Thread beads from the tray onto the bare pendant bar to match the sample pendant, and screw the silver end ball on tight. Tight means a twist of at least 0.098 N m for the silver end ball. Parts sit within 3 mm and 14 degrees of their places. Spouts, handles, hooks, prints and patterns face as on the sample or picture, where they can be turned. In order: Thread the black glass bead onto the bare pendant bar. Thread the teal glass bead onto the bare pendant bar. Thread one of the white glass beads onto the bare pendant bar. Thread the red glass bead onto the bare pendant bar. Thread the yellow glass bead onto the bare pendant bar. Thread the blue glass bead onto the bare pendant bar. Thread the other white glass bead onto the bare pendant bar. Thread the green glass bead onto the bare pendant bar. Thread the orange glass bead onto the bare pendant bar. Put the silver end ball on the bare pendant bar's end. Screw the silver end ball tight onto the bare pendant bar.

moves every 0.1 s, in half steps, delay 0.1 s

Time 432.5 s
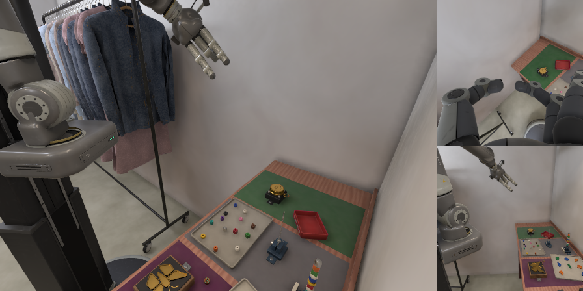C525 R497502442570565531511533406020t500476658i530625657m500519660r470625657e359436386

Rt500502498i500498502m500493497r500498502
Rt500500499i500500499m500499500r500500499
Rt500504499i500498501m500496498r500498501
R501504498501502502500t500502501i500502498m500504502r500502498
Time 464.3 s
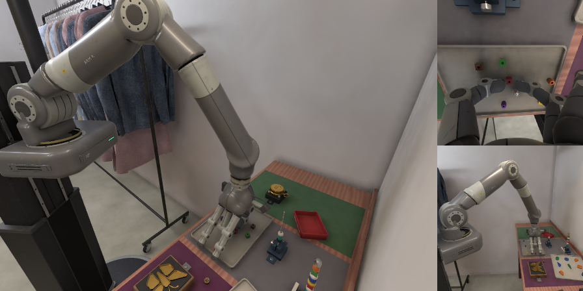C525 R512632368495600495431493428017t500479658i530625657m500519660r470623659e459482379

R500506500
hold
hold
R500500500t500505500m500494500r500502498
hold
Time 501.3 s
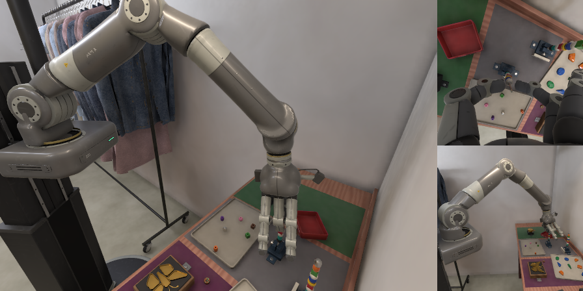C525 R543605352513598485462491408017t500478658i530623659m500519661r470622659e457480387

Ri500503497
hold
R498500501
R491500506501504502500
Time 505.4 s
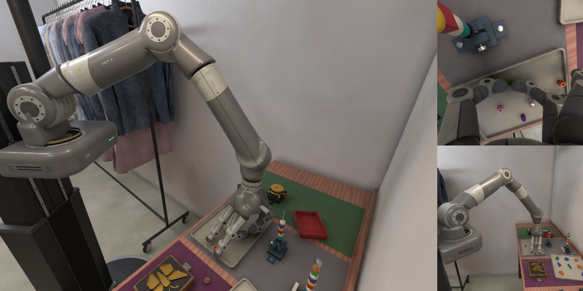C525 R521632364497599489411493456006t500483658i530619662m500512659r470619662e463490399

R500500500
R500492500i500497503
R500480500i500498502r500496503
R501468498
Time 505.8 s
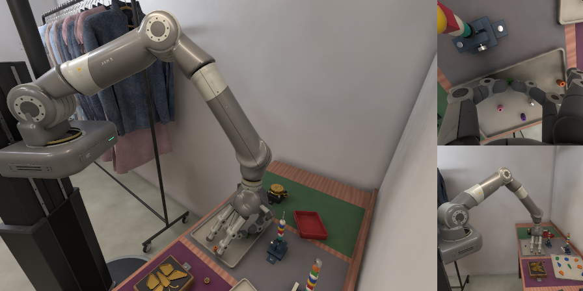C525 R522631364497599489411493456005t500483658i530615665m500512660r470617663e462488399

R505460495500498500500i500501499r500496503
R518444489500488500500
R531430484500476500500
R538422478500470500500i500499500
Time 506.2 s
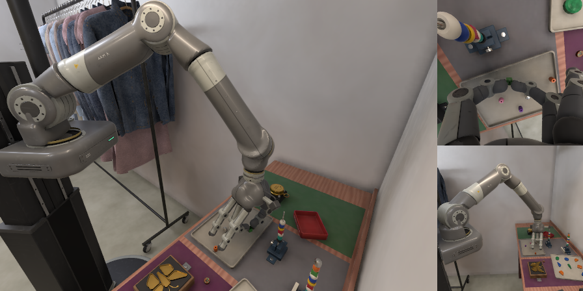C525 R524620363499599488414493450005t500483658i530615665m500512661r470613666e459482398

R541420475501470502500
R543420474501470502500
R545422476502470499500
R541428475502472499500
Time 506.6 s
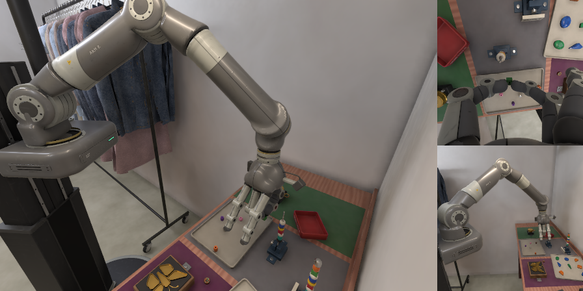C525 R534602357501599489428493431005t500483658i530613665m500512661r470613666e456477392

R538436478500476500500
R530456482500486500500
R520476489500494500500
R509492494
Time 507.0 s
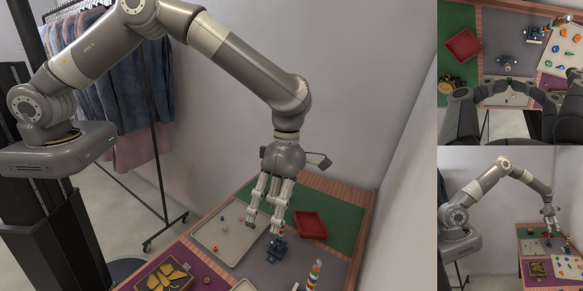C525 R541590353502599489440493421005t500483658i530614665m500512661r470613666e456477388

hold
R500500500
hold
hold
R498506501
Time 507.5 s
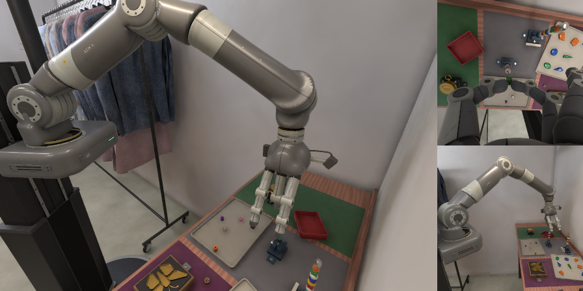C525 R542589352503599489440493420005t500483658i530614665m500512661r470613666e456477388

R498512501
R500514500
R499512498
R500512500
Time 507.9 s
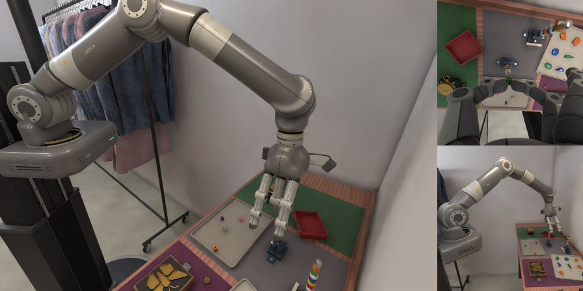C525 R542592352503599489440493421005t500483658i530614665m500512661r470613666e457478388

R500510500
R500510500
R500508500
hold
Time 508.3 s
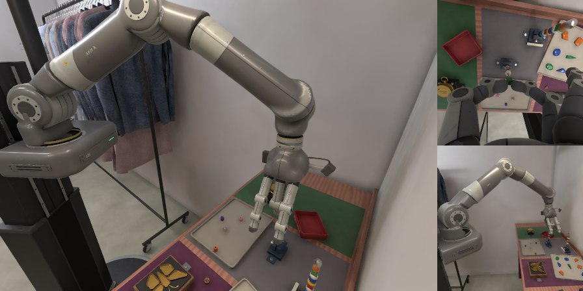C525 R542594352503599489440493421005t500483658i530614665m500512661r470613666e457479388

hold
hold
R500514500
R500526500
R500532500
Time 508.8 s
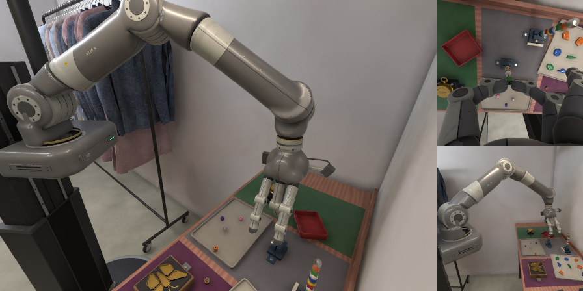C525 R542596352503599489440493421005t500483658i530614665m500512661r470613666e458481388

R500528500i500499501m500498499
R498518501t500501500i500500501m500499500
R500506500t500499500i500500499m500501500
Rt500497500i500500499m500502500
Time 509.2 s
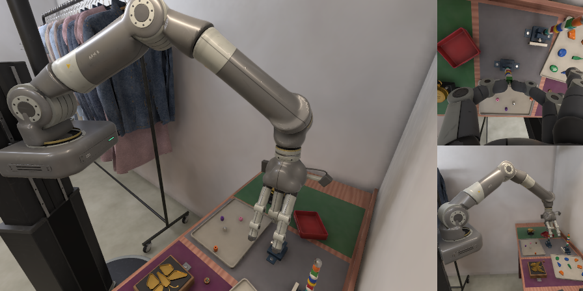C525 R542601352503599489440493421005t500483658i530614666m500512661r470613666e460483388

Rt500496500i500500499m500504500
Rt500496500i500506496m500507500r500506496
Ri500507496r500509494
Ri500507495r500509493
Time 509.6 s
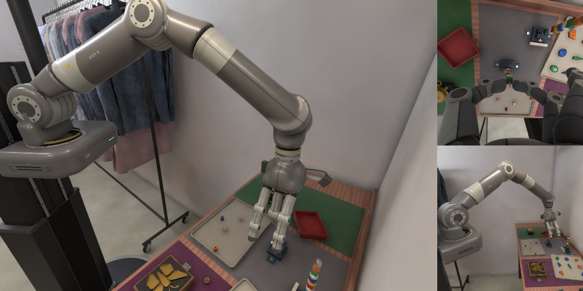C525 R542601352503599489440493421014t500480658i530617663m500517661r470617664e460483388

Ri500505496
Ri500503497r500504497
hold
Ri500505496m500500499
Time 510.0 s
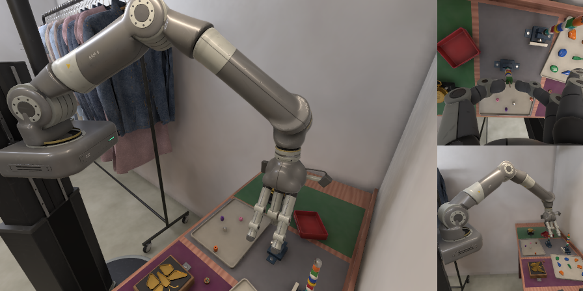C525 R542601352503599489440493421017t500479658i530620661m500519661r470623659e459483388

hold
hold
hold
R485496506500504500500
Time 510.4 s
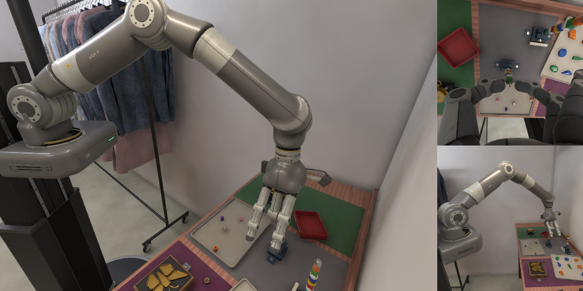C525 R542601352503599489440493421017t500479658i530624657m500519660r470624657e459483388

R468496513498510499500
R456500514497520497500
R447508510495530497500
R443516505494536500500
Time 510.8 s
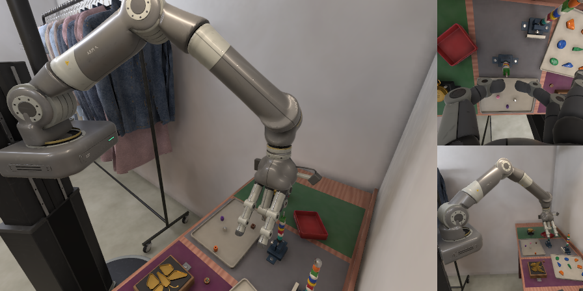C525 R536601354503599488433493426017t500479658i530625657m500519660r470625657e457478391

R443520503494536500500
R445524502494536500500
R446526500494536500500e494496526
R448528497494536500500
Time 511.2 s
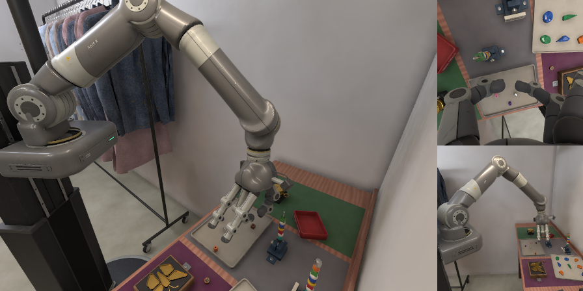C525 R522606355500598482413491451017t500479658i530625657m500519660r470625657e453474400

R449530495494536500500
R450532497494534500500
R450532497494536502500
R451534496492536502500
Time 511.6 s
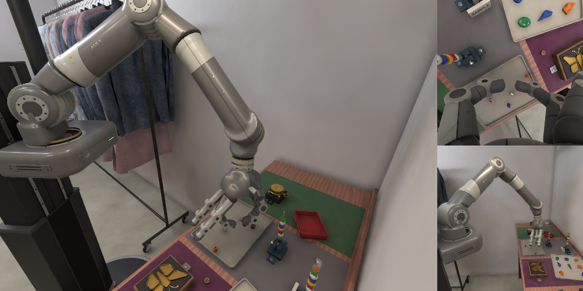C525 R512612354496598479404490474017t500479658i530625657m500519660r470625657e453476405

R453536496492536502500
R455538493494536502500
R459538494494532502500
R468538496497522503500
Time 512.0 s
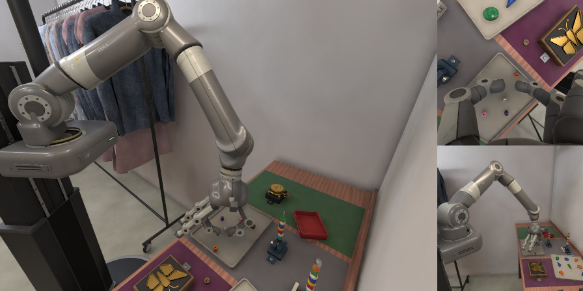C525 R501620353489597476401489503017t500479658i530625657m500519660r470625657e456481411

R481532497499512502500
R491518498498506501500
hold
hold
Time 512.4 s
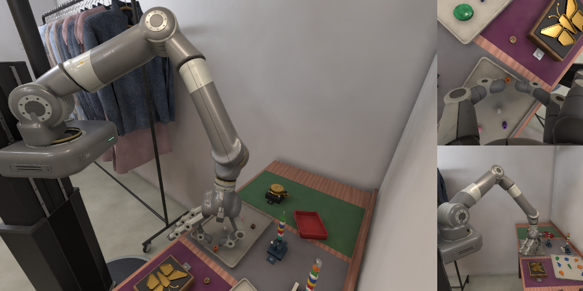C525 R496627352485596476402488515017t500479658i530625657m500519660r470625657e458486413

hold
R502504499498510501500
R502510499496520501500
R502514501494522502500
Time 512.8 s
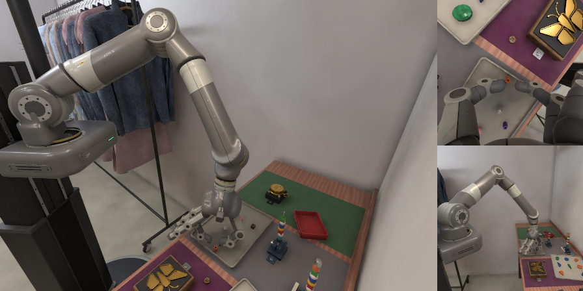C525 R496627352483596476403488521017t500479658i530625657m500519660r470625657e459489414

R500516500492524502500
R500518500492522502500e510546530
R501518502495518503500e509550533
R502516499497516503500e509546525
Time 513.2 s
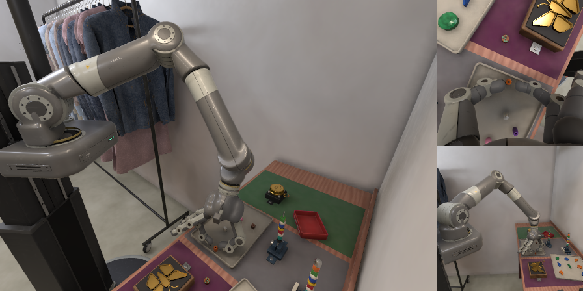C525 R496631352478594474407488536017t500479658i530625657m500519660r470625657e461496419

R502514499498512501500e507534517
R499508498
hold
R498502501500500500500
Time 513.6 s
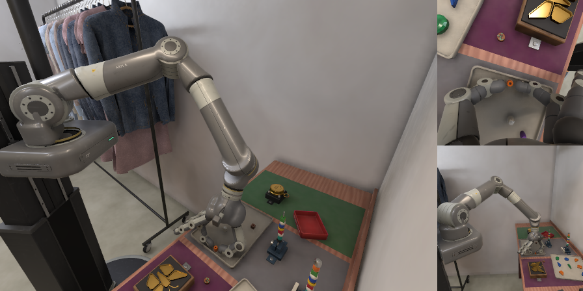C525 R496633352475593475411488544017t500479658i530625657m500519660r470625657e462503423

Rt500504500m500496500
Rm500495500
Rt500504500
Rt500503500m500495500
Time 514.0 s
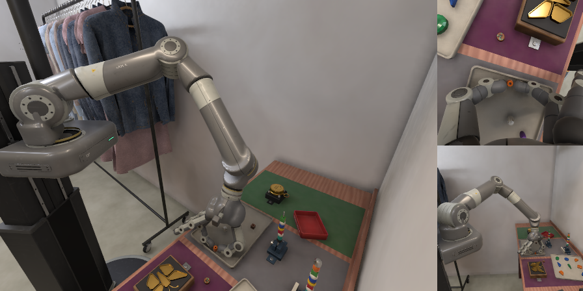C525 R496633353475593475411488545010t500482657i530625657m500515660r470625657e462503423

Rt500503500m500499500
Rt500499500i500498502m500498499r500498502
Ri500496504r500494505
Rt500500499i500495504m500496499r500493506
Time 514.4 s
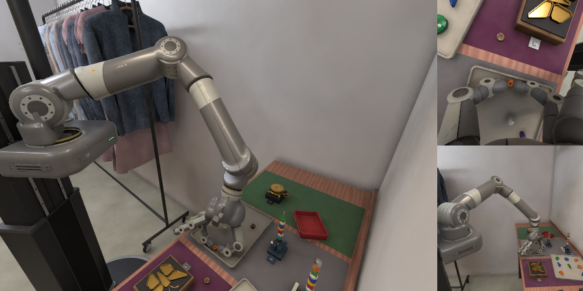C525 R496633353475593475411488544009t500483657i530623658m500514660r470623659e462503423

Rt500501500i500496503m500497499r500493505
Ri500497503r500494504
Ri500494504r500496503
R500498500r500498502
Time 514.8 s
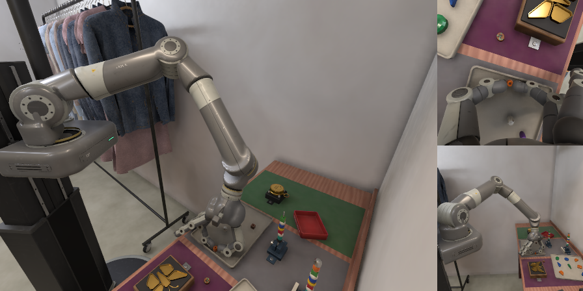C525 R496633353475593475411488544008t500482657i530619662m500513660r470615664e462503423

R500490500
R502478499e493498514
R508466498500498500500e491500521
R513462501500494500500
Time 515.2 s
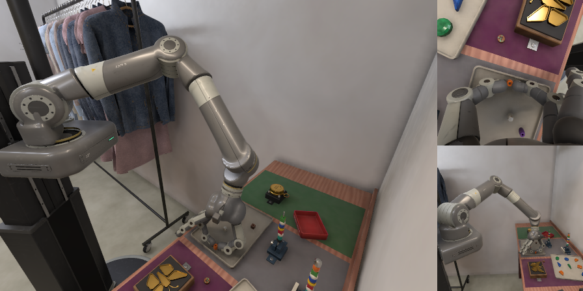C525 R497629352475593475411488544008t500482658i530613665m500513660r470614666e461502425

R525460502500482500500
R535458501500472500500
R540458502500466500500
R542458503500466500500
